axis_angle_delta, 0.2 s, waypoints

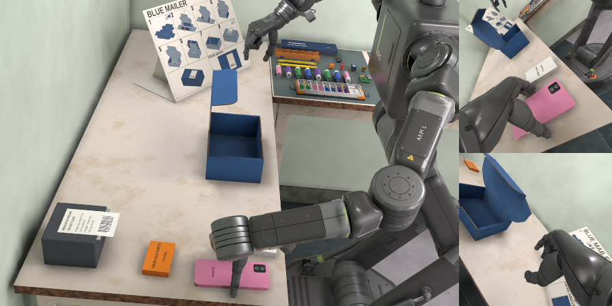R 368 -293 1002, 15 7 -99, 89 42 17, 34, tips 15 13 124, 15 80 125, 6 44 75, -10 40 66, -22 40 59. L 411 450 833, -2 -3 -100, -1 100 -3, 95, tips 15 8 124, 21 -101 126, 4 -101 125, -12 -102 122, -27 -99 105. Base. Camera 479 1308 1694, -3 -84 -55, -100 -2 9

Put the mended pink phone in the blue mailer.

right position: 0.0 0.0 0.0; gripper: 3.4; thumb: 0.0 -0.1 0.0; index: 0.0 0.0 0.0; middle: 0.0 0.0 0.0; ring: 0.0 0.0 0.0; little: 0.0 0.0 0.0
left position: -0.1 0.0 -0.3; rotation: 0.89 0.41 -0.20 0.1; gripper: 9.4; thumb: 0.0 0.0 0.1; index: 0.0 0.0 0.0; middle: 0.0 0.0 0.0; ring: 0.0 0.1 0.0; little: 0.0 -0.2 0.0
base: 0.0 0.0 0.0
